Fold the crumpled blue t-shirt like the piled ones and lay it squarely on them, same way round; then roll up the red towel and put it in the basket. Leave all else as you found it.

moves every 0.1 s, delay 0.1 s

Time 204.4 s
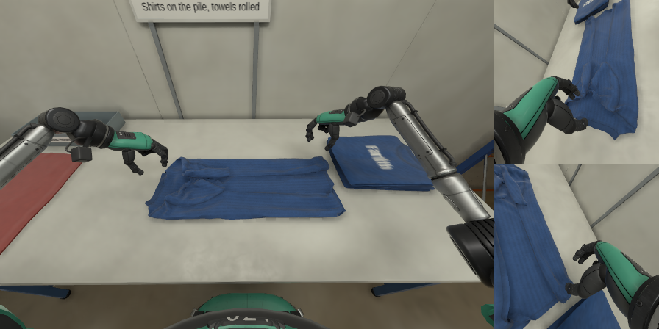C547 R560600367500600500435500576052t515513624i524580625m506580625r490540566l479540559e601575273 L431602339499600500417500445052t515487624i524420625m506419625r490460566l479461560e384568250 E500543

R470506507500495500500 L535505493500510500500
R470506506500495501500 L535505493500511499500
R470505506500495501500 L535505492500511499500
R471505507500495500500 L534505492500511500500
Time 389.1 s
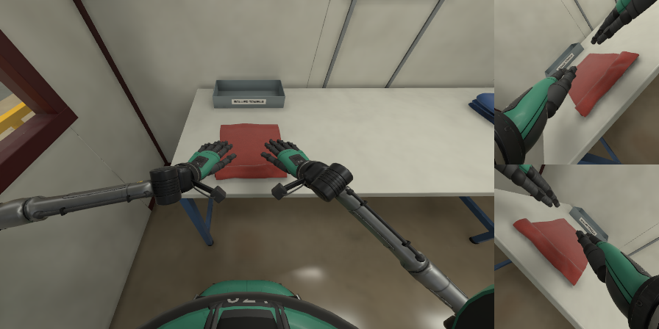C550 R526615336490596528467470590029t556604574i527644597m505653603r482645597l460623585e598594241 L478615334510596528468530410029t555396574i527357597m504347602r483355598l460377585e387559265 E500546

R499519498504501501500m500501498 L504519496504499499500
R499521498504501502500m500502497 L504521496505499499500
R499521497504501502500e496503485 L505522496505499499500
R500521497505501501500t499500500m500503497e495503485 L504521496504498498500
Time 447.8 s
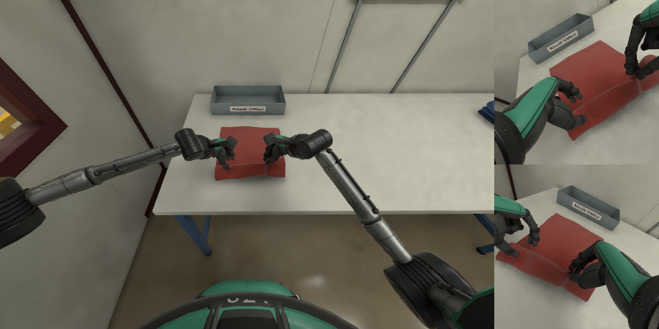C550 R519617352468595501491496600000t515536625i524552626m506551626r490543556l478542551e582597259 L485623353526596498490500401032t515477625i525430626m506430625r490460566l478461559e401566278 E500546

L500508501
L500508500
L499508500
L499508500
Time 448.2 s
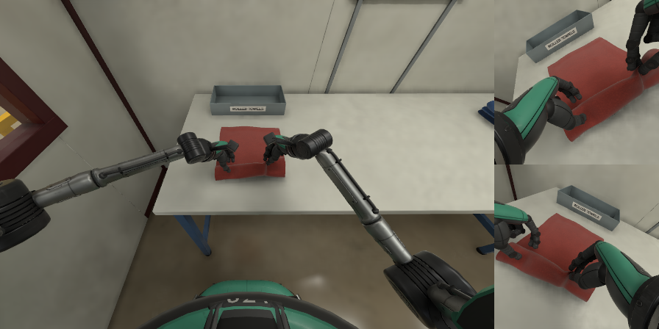C550 R519617352468595501491496600000t515536625i524552626m506551626r490543556l478542551e582597259 L485626353525597498490500401031t515477625i524430626m506430625r490460566l478461559e403567279 E500546

L500506500
L501504500
L500502500
L500501500
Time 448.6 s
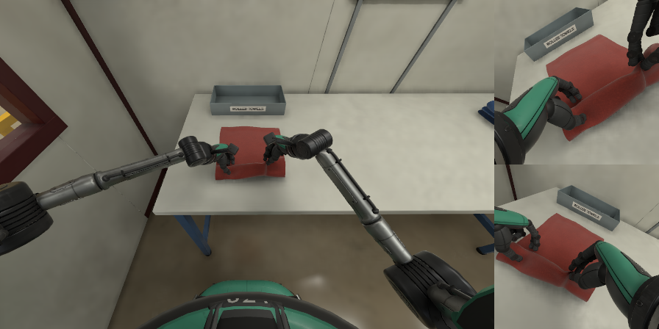C550 R519617352468595501491496600000t515536625i524552626m506551626r490543556l478542551e582597259 L485629353525597498490500401031t515476625i524430626m506430625r490460566l478461559e403568278 E500546

hold
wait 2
L500501499
L500503499499501499500
L500504499
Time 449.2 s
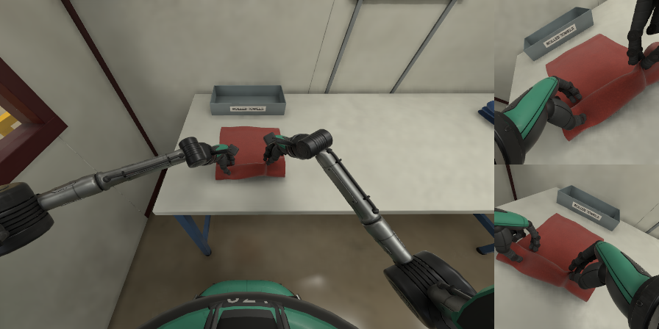C550 R519617352468595501491496600000t515536625i524552626m506551626r490543556l478542551e582597259 L485630353526597498490500401031t515476625i524430626m506430625r490460566l478461559e403569278 E500546

L500503500500500500500t500500499
hold
hold
Lt499500500
hold
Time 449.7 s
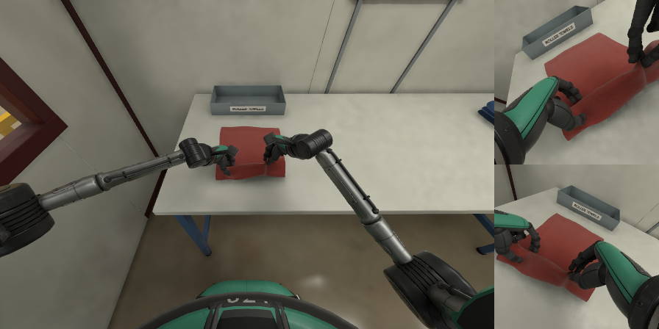C550 R519617352468595501491496600000t515536625i524552626m506551626r490543556l478542551e582597259 L485631353526597497490500401031t515476624i524430626m506430625r490460566l478461559e403569278 E500546

Lt499499500i500503500m500503500
Lt500496500i500506500m500505500
Lm500505500
Li500506500m500505500
Lt499497500i500506500m500505500
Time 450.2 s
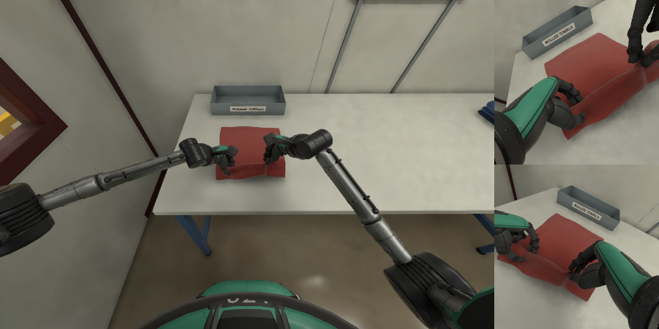C550 R519617352468595501491496600000t515536625i524552626m506551626r490543556l478542551e582597259 L485631353526597497489500401023t516474624i524436626m506435625r490460566l478461559e403569278 E500546

Lt499496500i500506500m500505500
Li500506500m500505500
Lt500496500i500506500m500505500
Lt500495500i500507500m500505500
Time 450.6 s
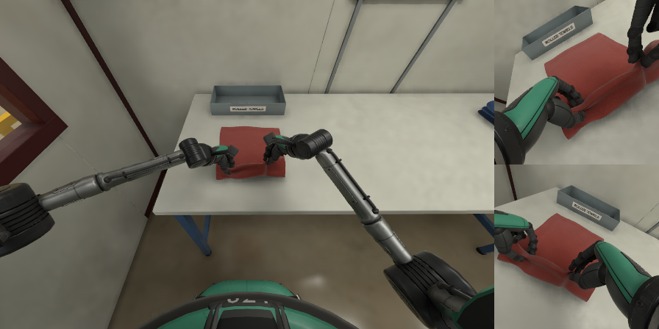C550 R519617352468595501491496600000t515536625i524552626m506551626r490543556l478542551e582597259 L485631353526597497489500401014t515471624i524443626m506440626r490460566l478461559e403569278 E500546

Lt500495500i499507499m500506500
Lt500494500i499508498m500506500
Lt500498499m500507499
Lm500508498
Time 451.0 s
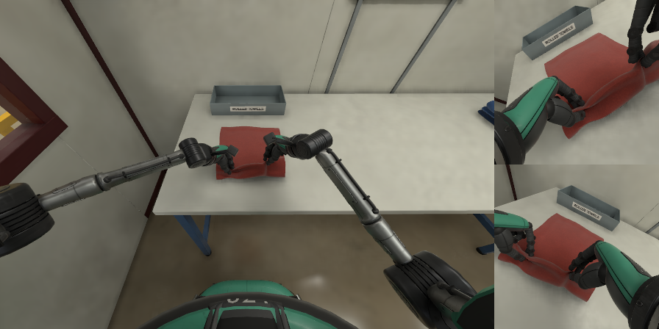C550 R519617352468595501491496600000t515536625i524552626m506551626r490543556l478542551e582597259 L485631353526597497490500401007t516470625i524449626m506445627r490460566l478461559e403569278 E500546

Lm500508498
Lt500488498i498504499m499505497r500500499
Lt501479494i497508497m499507495r500500497l501500498
Lt502473491i496511495m499510493
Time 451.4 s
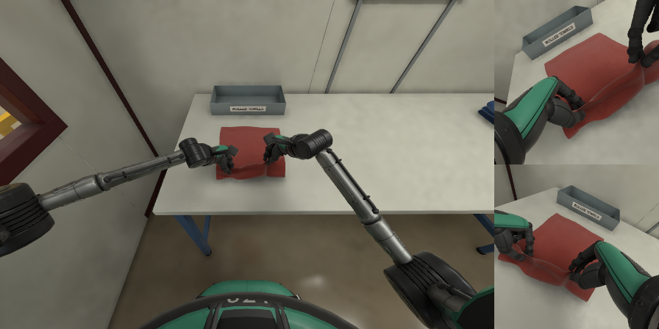C550 R519617352468595501491496600000t515536625i524552626m506551626r490543556l478542551e582597259 L485631353526597497490500401004t516469625i524451625m506449626r490460566l478461559e403569278 E500546

Lt502474491m499512493r500500497l501499497
L500501499i497512495r500500497
Lr500500497l500500498
Lr500500497l500500498
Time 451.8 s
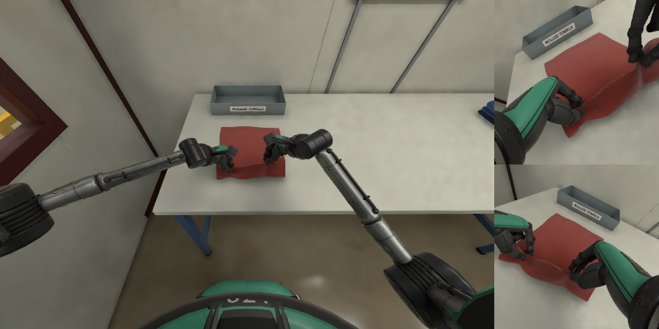C550 R519617352468595501491496600000t515536625i524552626m506551627r490543556l478542551e582597259 L485631353526597497489500401002t517466625i526450626m509448626r490460562l479460556e403569278 E500546

Lt501474491m496514493r500500497l500500498
Lt500474490l500499498
Li493512495r500499498l500499498
Ll500499498
Lr500499498l500499498
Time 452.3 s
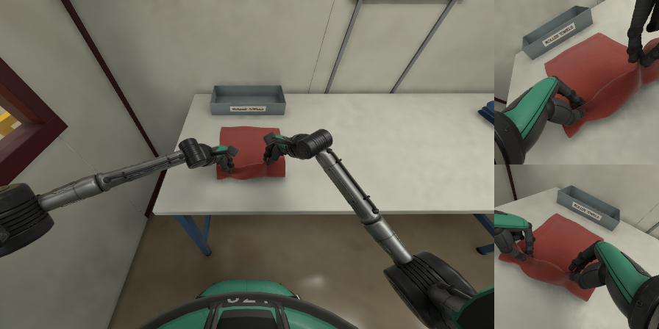C550 R519617352468595501491496600000t515536625i524552626m506551627r490543556l478542551e582597259 L485631353526597497490500401002t517466625i526451625m509448627r490459558l478459552e403569278 E500546

Lr499499499
Lt501473490r499499499
Lr499498499
hold
Lm496515492
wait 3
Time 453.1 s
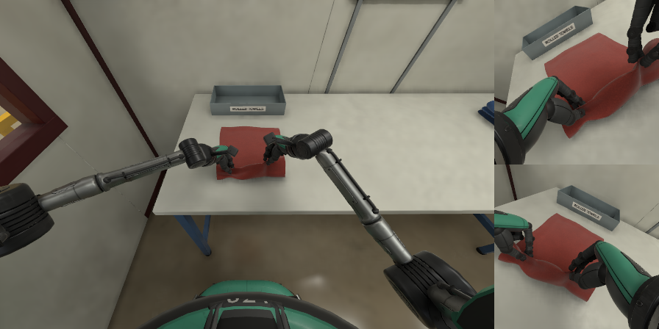C550 R519617352468595501491496600000t515536625i524552626m506551627r490543556l478542551e582597259 L485631353526596497489500401001t517466625i526451625m506448627r489457556l478458551e403569278 E500546

hold
L500498499
L500496499
R500499499499500500500 L500493499500500499500
L499489499
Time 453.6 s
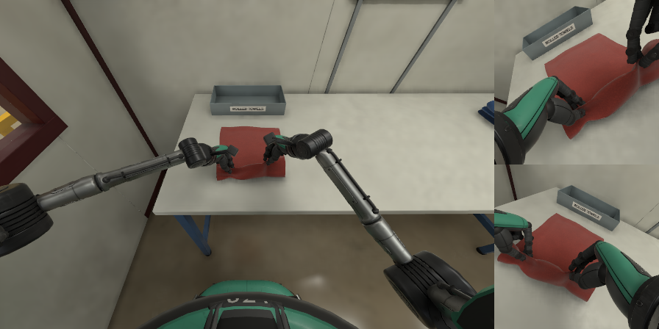C550 R519617352468595501491496600000t515536625i524552626m506551627r490543556l478542551e582597259 L485630353526597497489500401001t517466625i526451625m505449627r489457556l478458551e403569278 E500546

R500498499499500499500 L499486499
L500486498501500499500
R500499498 L500486497501499499500
R500499497501500500500 L500486496501499499500e494494499
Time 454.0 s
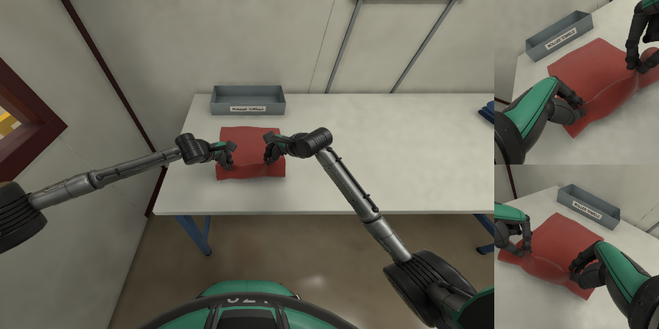C550 R519616352469595500491497600000t515536625i524552626m506551627r490543556l478542551e582596260 L485625352527596498490501401001t517466625i526451625m505449627r489457556l478458551e401567277 E500546

R500498497502500500500 L500486496502499498500e493493498
R500497497503500501500 L500487494502499498500
R500497497 L500488493502500498500
R500498496501500500500 L499491493503500499500
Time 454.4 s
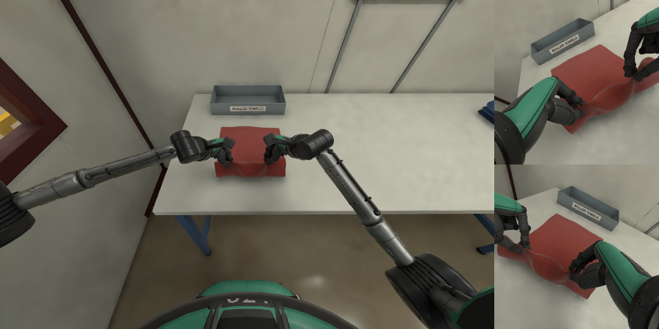C550 R519615350469595502491495599000t515536625i524552626m506551627r490543556l478542551e583597258 L485619350530596501491503400001t517466625i526451625m505449627r489457556l478458551e399565276 E500546

R500498497501500500500 L500494495502500499500
R500499498501500500500 L500496496501500499500
hold
hold
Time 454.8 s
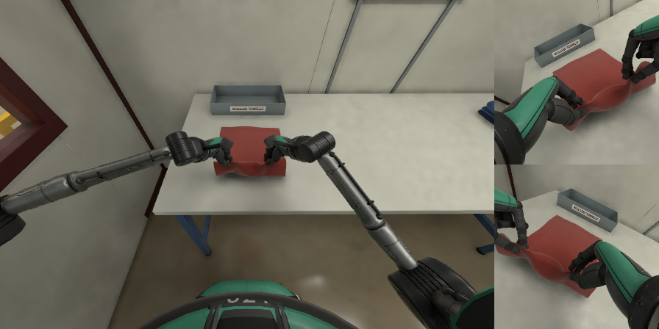C550 R519615349469595504491493599000t515536625i524552626m506551627r490543556l478542551e584597257 L485616348531595503491507401001t517466625i526451625m505449627r489457556l478458551e397564274 E500546

hold
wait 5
R500500497501500500500 L500499497501500500500
R500500493502500499500 L499500494502500500500
R500501490503500499500 L499500491503501500500
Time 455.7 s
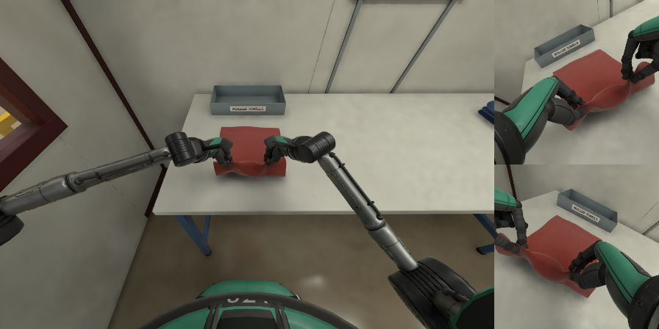C550 R519615349469595504491493599000t515536625i524552626m506551627r490543556l478542551e584597256 L485616348531595504491507401001t517466625i526451625m505449627r489457556l478458551e396564274 E500546

R500502487504499500500 L499500489504501501500
R501503486505499500500 L498502487505501501500
R501504486505499499500 L499503487505501500500
R501506487505500500500 L499506488505500500500
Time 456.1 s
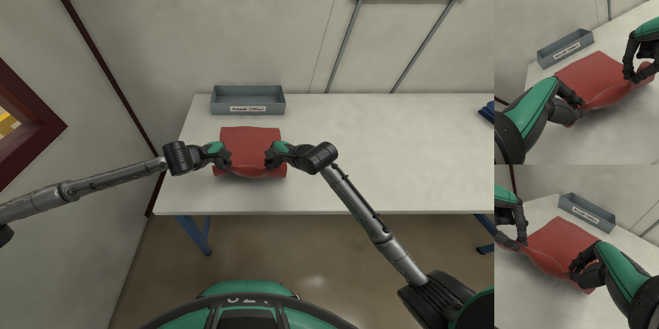C550 R519616344469595510490487599000t515536625i524552626m506551627r490543556l478542551e586598250 L484616344531595509490513401001t517466625i526451625m505449627r489457556l478458551e394565270 E500546

R500508489505500500500 L498508489505500500500
R500509490506500500500 L498510489505500499500
R500510490506500501500 L499510490506500499500
R500512490505499501500 L499511490506500499500
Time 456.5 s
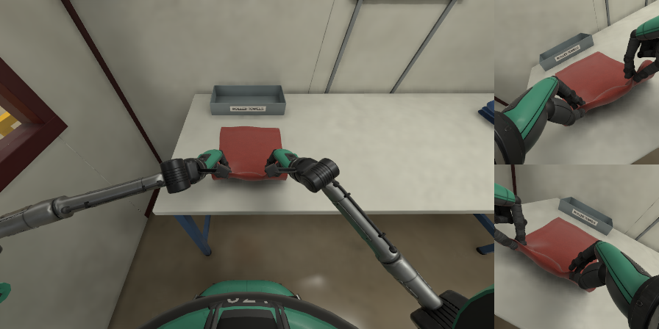C550 R520619340469594517490479597000t515537625i524552626m506551627r490543556l478542551e588599242 L483619339531594516490520403001t517466625i526451625m505449627r489457556l478458551e392568265 E500546

R501513490505499500500m497477484 L499512489505500499500
R500513489505500500500 L499514489505500500500
R500513489505500501500m497477484 L500514489505500500500
R500512491504500501500 L500512490504500499500
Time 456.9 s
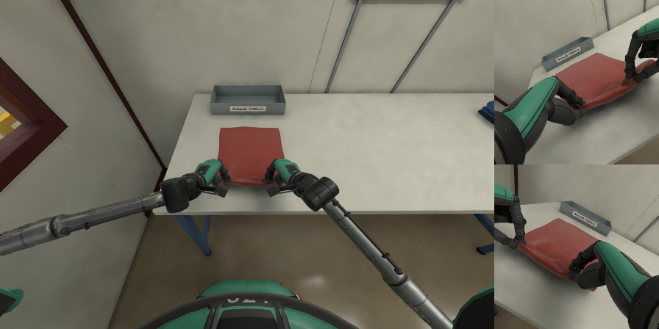C550 R520624335469592524490472595000t515537624i524553626m507551627r490543556l478542551e589599234 L483625335532592524490528405001t517466625i526451625m505449627r489457556l478458551e391571260 E500546

R501511492504500500500 L500510492503500499500e499503494
R500508494t506544474 L500508494503500500500
R500505496502500500500 L500505496
R500502498
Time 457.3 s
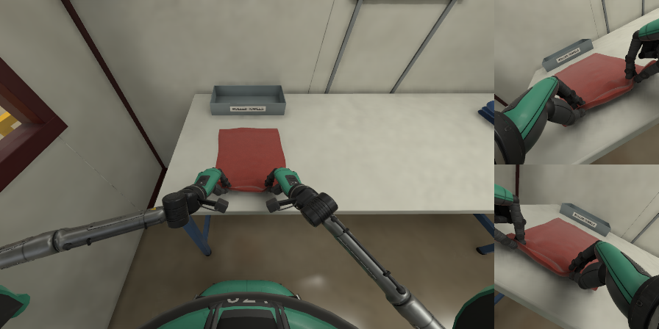C550 R520629332468590529490466594000t515537624i524553626m507551627r490543556l478542551e589600227 L483629332532590529490534406001t517466625i526451625m505449627r489457556l478458551e391573257 E500546

R500501499
hold
hold
Rt505540478i494480490m497480486r500499501l500500501 Lt500476491i495511495m500512493r500500501
Rt502523490i497492495m499492493r500498503l500500503 Lt499487495i498501498m501502496l500500502
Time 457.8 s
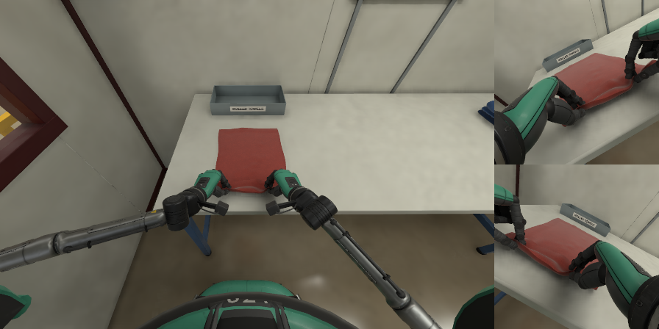C550 R520629332468590530490465593000t515537624i524553626m507551627r490543556l478542551e589600226 L483630331532590529491534406001t517466625i526451625m505449627r489457556l478458551e391574257 E500546

Rt500501498i499507499m499507497r500499505l501498507 Lt498500499i498490501m502491499r500501505l501503505
Rt500492500i499512500m499511499r500498506l501498505 Lt498505500i498487500m503486500r500502506l501503507
Rt500489501i500511500m499510499r500499504l500499503 Lt498508500i499488499m503488500
Rl500500502 Li498493499m502493500r500500502l500500504
